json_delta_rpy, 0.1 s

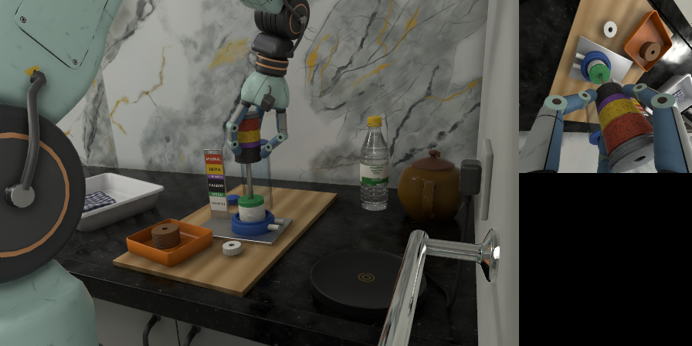R 518 -116 194, 9 28 -95, 34 89 30, 48, tips 0 -23 147, 32 18 147, -32 18 147. Base. Camera -265 -252 369, 95 16 -28, 14 -99 -7

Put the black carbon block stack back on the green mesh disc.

{"arm": {"position": {"x": 0.5, "y": -0.6, "z": -4.9}, "grip": 0.23}}
